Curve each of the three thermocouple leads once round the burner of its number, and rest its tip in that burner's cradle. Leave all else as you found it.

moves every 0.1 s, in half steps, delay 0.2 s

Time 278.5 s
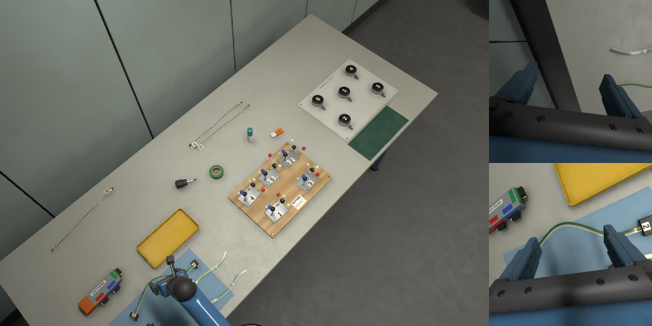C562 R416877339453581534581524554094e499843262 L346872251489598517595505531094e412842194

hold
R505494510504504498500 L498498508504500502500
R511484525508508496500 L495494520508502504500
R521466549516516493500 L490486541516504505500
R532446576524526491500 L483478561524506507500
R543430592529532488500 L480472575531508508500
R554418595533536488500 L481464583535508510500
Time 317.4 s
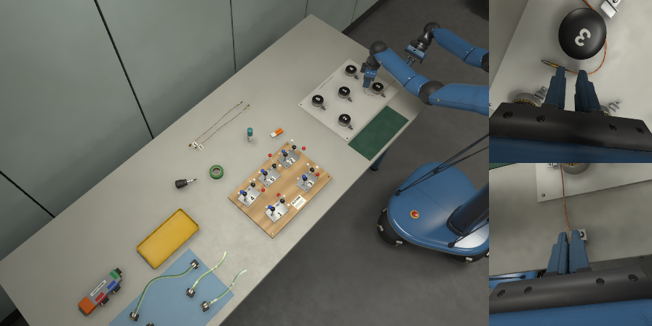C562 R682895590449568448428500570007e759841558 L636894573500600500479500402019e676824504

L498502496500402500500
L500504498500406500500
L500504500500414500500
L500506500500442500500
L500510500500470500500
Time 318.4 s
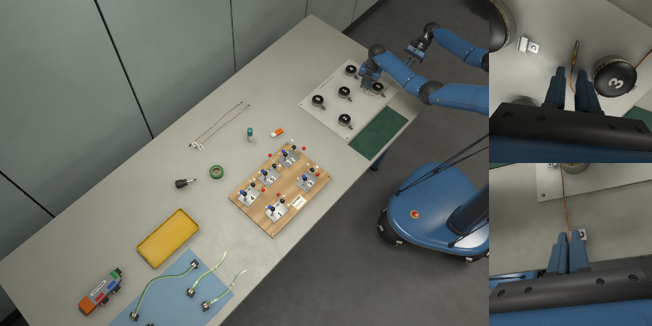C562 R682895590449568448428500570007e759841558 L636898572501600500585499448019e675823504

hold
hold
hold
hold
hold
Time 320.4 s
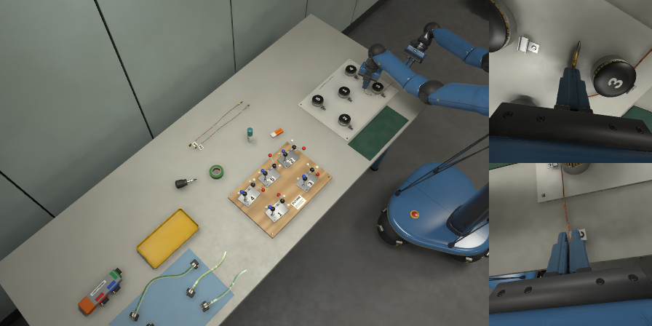C562 R681895590449568448428500570007e759841558 L636897572501600500585499447000e675823505

R496500496 L501500510500556500500
R494500494 L505500516502560502500
R492500494 L509498520502562502500
R492500494 L513498521500562500500
R492500492 L515496519500562500500
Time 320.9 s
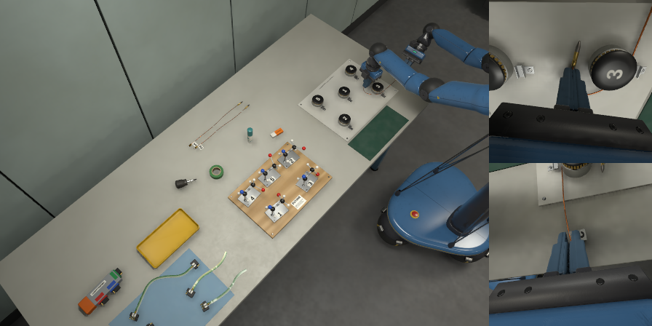C562 R680895589449568448428500570007e759841557 L638898574500600500553499415000e675822506

R492500492 L517496517502562500500
R494498492 L519496517502562500500
R492498492 L521496515502562500500
R491500490 L521494513502562502500
R492500492 L523494509500560502500
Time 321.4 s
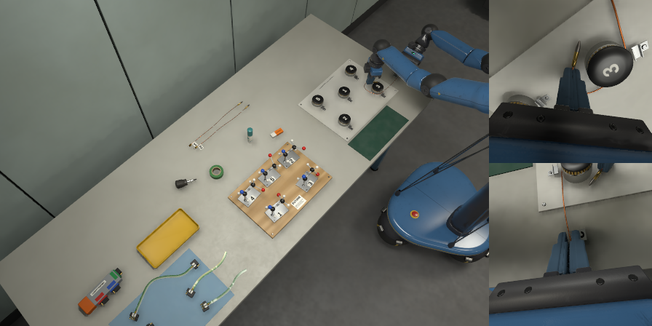C562 R678895587449568448428500570007e758841557 L642897578501600499498499400000e677819510

R492500492 L524494507500560500500
R492500492 L524494505500562500500
R491500490 L524496503500562500500
R491498490 L524496499500562500500
R491498490 L524496497500560498500
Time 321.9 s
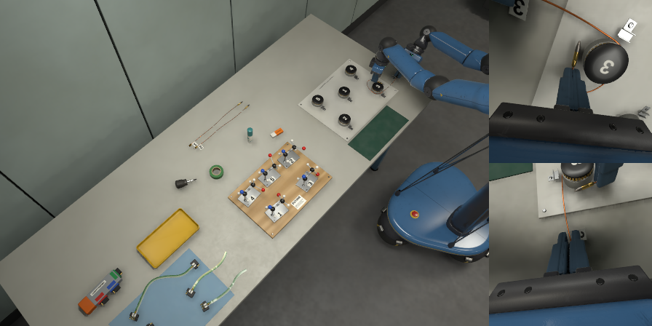C562 R676895584449568448428500570007e757841556 L649896580500600499444499417000e681822509

R492500492 L524498495500560498500
R492500492 L524500493502560500500
R491500490 L523500489502560500500
R491500490 L521498487500560500500
R491500490 L519498485500560500500
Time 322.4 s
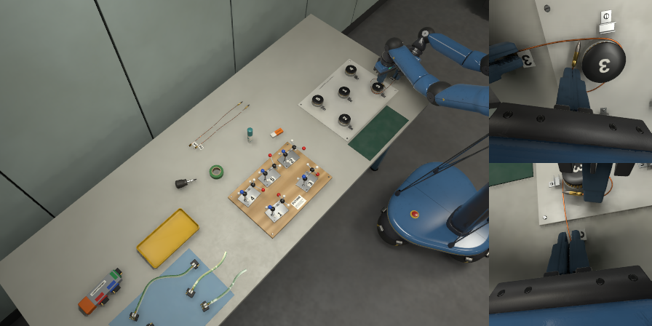C562 R673895582449568448428500570007e757841555 L655895578500600500408500461000e685827506

R491498490 L519500483500560500500
R491498490 L517500483500560500500
R491500490 L515500481500560500500
R491498490 L511500479500560498500
R489496491 L511500477498560498500
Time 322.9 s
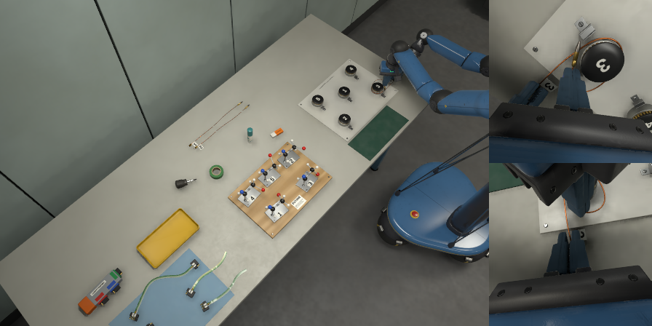C562 R671895579449568448428500570007e756842553 L659895574500600500402500517000e688832500

R489496491 L509500475500560500500
R491496490 L505500476500560500500
R491496490 L503502474498560498500
R489496491 L501500474500560498500
R491496490 L499500476500554500500
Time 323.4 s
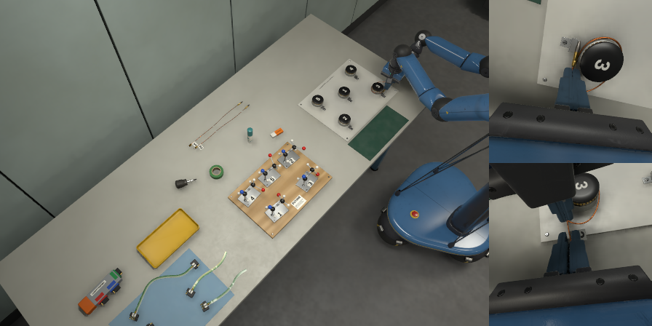C562 R668894576449568448428500570007e755842552 L661895568500600500427500568000e690837494

R494498492 L499500480498542500500
L501502490498512498500
L502502502500482498500
R502500502 L505500510500462500500
R504500504 L507500514500454500500
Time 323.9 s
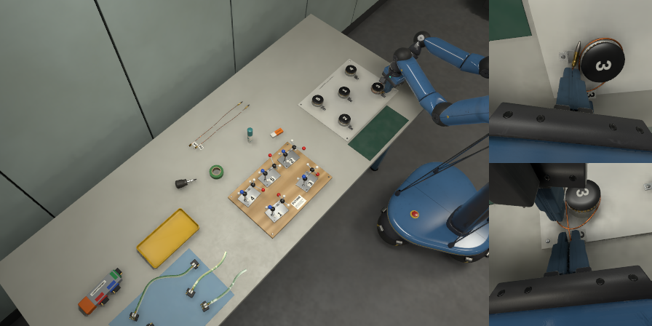C562 R666894575449568448428500570007e754842552 L661895564500600500451500587000e691840490

R504500504 L505500512500460500500
R504500502 L502500508498470500500
L500500504500482500500
L500500500500494500500
hold
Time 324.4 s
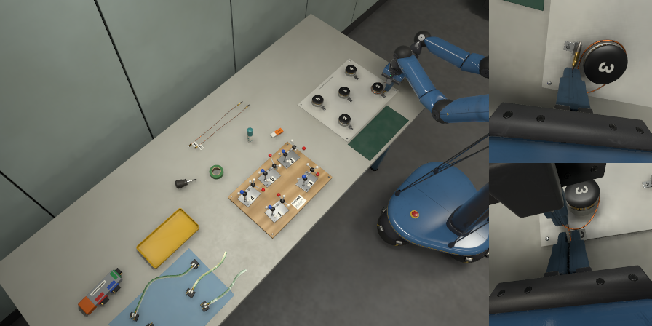C562 R667894576449568448429500570007e755842552 L662895567500600500425500566000e691838492

hold
R500502500
R500504498 L500502498
R500504498 L500506498
R502506498500498500510 L500508498
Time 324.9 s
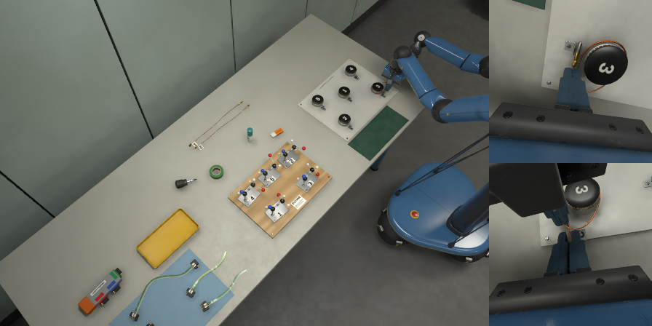C562 R667894576449568448429500570007e755842552 L662895567500600500424500565000e691838492

R502504500500498500506 L500506500
R500502500500500500500 L500504500
hold
R500500500
hold
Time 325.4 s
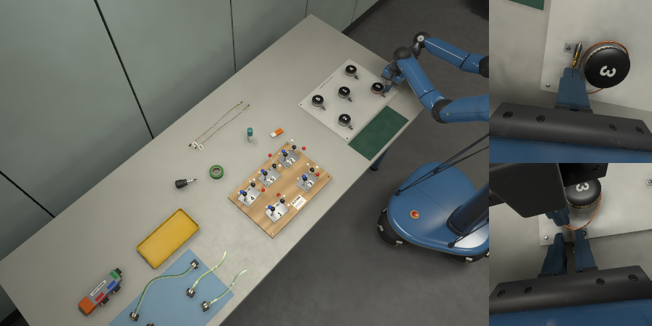C562 R667896575449568447428500569017e754842552 L662897567500600500424500565000e691838492

hold
hold
hold
L500500500500500500512
R500498500 L500498500
hold
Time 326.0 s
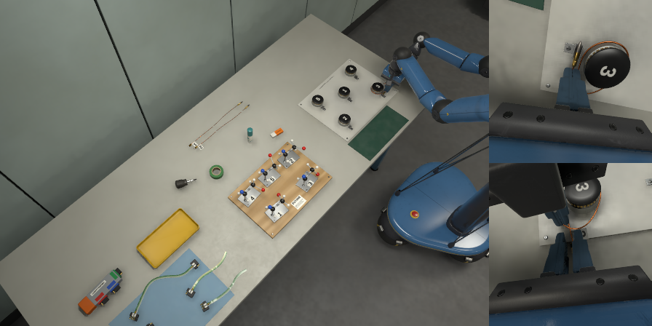C562 R667896575449568447428500569013e754841552 L662897567500600500424500565000e691838492

hold
hold
hold
hold
R502498500
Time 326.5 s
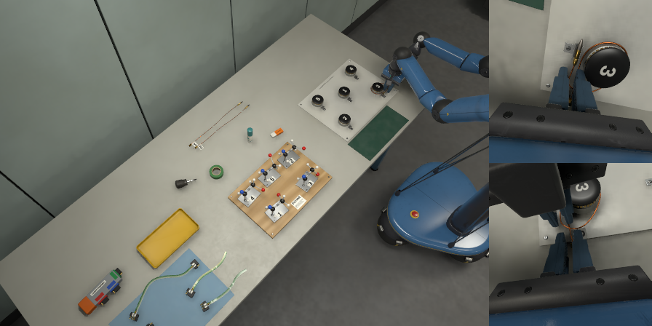C562 R667896575449568447428500569013e754841552 L662897567500600500424500565012e691838492

L500498500
R500498498
R500492498 L500492500
R500486500 L502486500
R502476502 L502476500
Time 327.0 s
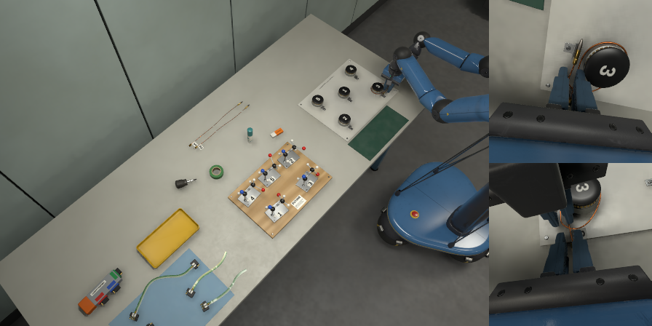C562 R667895575449568447428500570013e754842552 L662897567500600500424500565012e691838492

R504464502 L500464498
R513458511500500500527 L500458500500500500527
R528460526 L504460502
R534468534 L506468504
R530476532 L504476504
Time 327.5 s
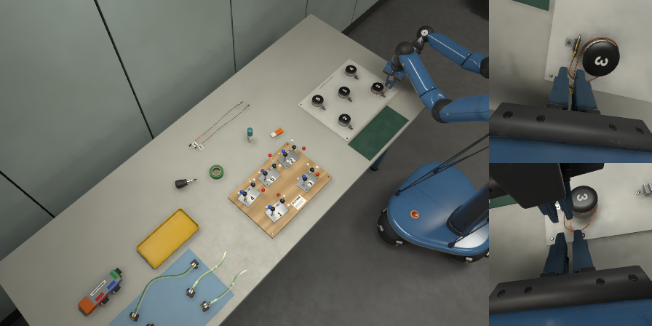C562 R670886578449569448428500570014e756842552 L662887567500600500424500565013e691838493

R519482523 L502484504
R509492510
hold
hold
hold
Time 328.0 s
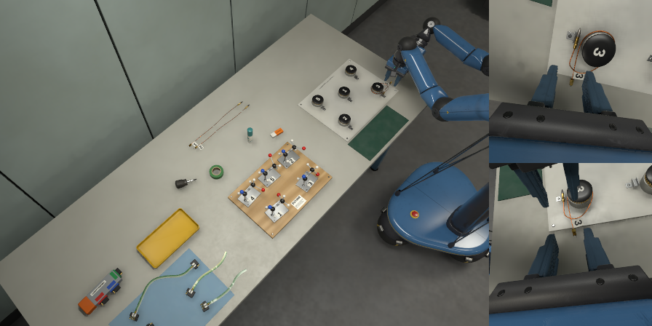C562 R675882584449568448428500570040e758842554 L663884568500600500424500565039e691837494

R500492502504500500500 L500492498498488500500
R502482504508500500500 L498482498494474500500
R502470506514502501500 L494470504490456499500
R503458512520502501500 L489460511490438497500
R503450520524502499500 L481454519492426494500
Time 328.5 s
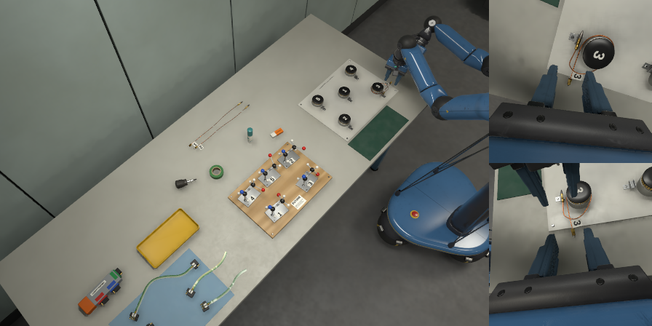C562 R675878584449571452429495570040e758843553 L662880568501600496413503549039e690835497

R503448524526504499500 L475452525496422492500
R504450528526504501500 L474454530499420488500
R506454532528504500500 L472458528501420484500
R506458536526506501500 L473460522499422478500
R508464538526506501500 L473462516499422474500
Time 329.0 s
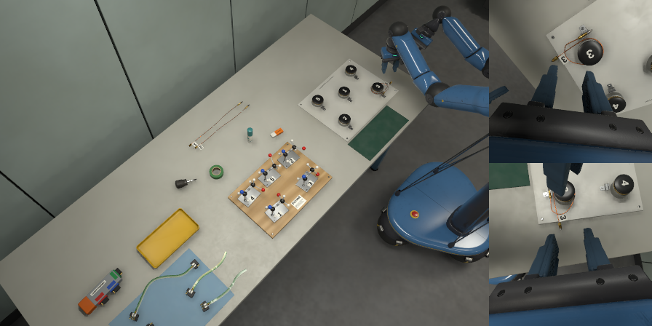C562 R676866591448580471431480569040e759843552 L656869574513599496402512485039e683827504

R508470540526506501500 L474466507498424470500
R508476542526508501500 L476470499496424466500
R509486546526508501500 L477474489494426464500
R511492547526508501500 L479480481494428464500
R511496549528510500500 L479488479496428464500
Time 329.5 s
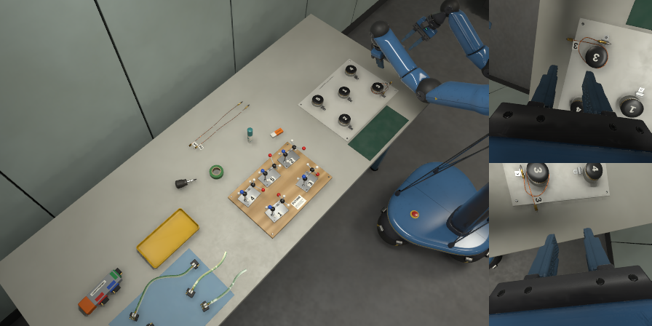C562 R678857602446584495435462566040e758843552 L649859576537592511444532424039e672821505

R511500551528512500500 L477492481498426466500
R511500549528512500500 L473494490505424474500
R511496545528514502500 L468494500513422479500
R510492541528514502500 L464490506517422485500
R510486539528514502500 L465484510519422489500
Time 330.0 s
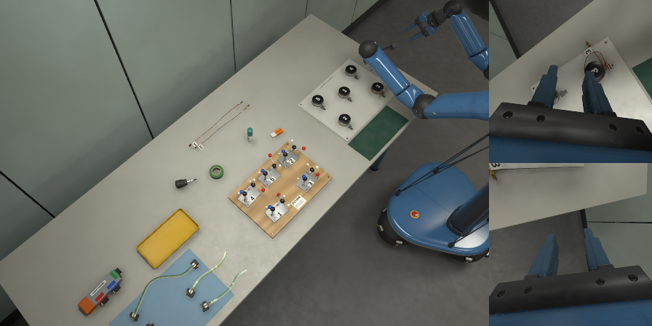C562 R681857616447582522442445560040e760844550 L642857572544579543518539410039e668829492

R508482534526514503500 L467480510522426493500
R508482530522512503500 L468480508520434497500
R505484522516510501500 L476484505514452499500
R505488514510506501500 L484488503508472502500
L490494501504486502500
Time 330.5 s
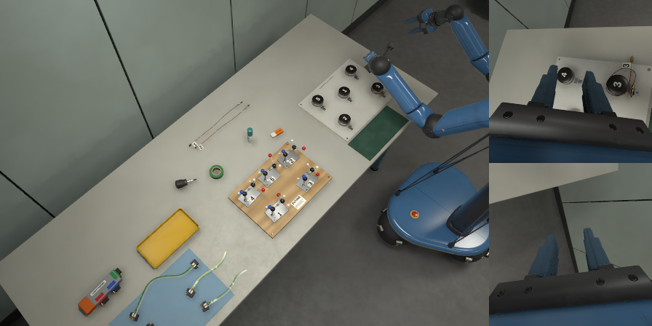C562 R683853625449572547450431553040e763846547 L633852574509565576571549450039e679842477

R500500502500502500500 L498500500502496500500
hold
R500498500
hold
B501503500
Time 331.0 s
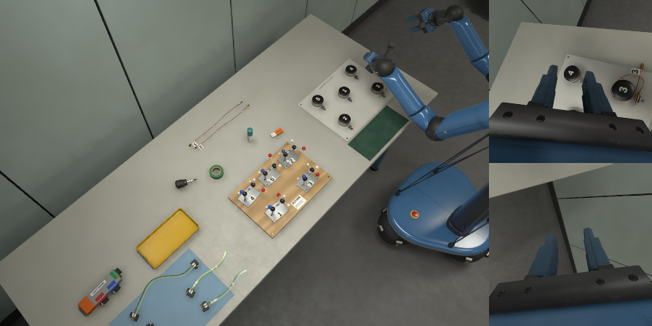C562 R684852627450571550452429552040e763846546 L631851575501563578575551458039e682843475

B502508500
B504514500
B506519500
B508524500
B509529500
